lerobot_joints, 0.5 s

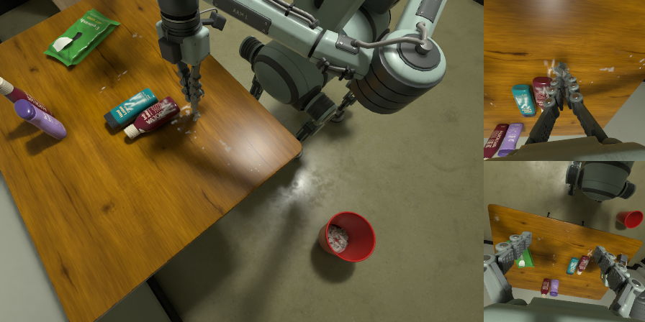R joints 133 49 -93 108 -53 109 -116, 410 -189 1033, 0 0 -100, 0 100 0, 116. L joints 90 24 -81 96 79 -98 85, 578 42 810, 20 6 -98, -25 97 1, 4. Torso joints 235. Camera 694 383 1267, -20 -29 -94, -76 65 -5
{"right_j1.pos": 132.9, "right_j2.pos": 49.4, "right_j3.pos": -92.9, "right_j4.pos": 107.9, "right_j5.pos": -53.1, "right_j6.pos": 108.7, "right_j7.pos": -116.0, "right_grip.pos": 100, "left_j1.pos": 90.4, "left_j2.pos": 24.2, "left_j3.pos": -81.5, "left_j4.pos": 95.8, "left_j5.pos": 79.2, "left_j6.pos": -98.0, "left_j7.pos": 84.7, "left_grip.pos": 3, "t1.pos": 234.9}

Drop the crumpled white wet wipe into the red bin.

{"right_j1.pos": 132.9, "right_j2.pos": 49.5, "right_j3.pos": -92.9, "right_j4.pos": 107.9, "right_j5.pos": -53.1, "right_j6.pos": 108.7, "right_j7.pos": -115.9, "right_grip.pos": 100, "left_j1.pos": 86.5, "left_j2.pos": 21.5, "left_j3.pos": -83.6, "left_j4.pos": 94.5, "left_j5.pos": 75.1, "left_j6.pos": -94.8, "left_j7.pos": 86.3, "left_grip.pos": 5, "t1.pos": 234.9}
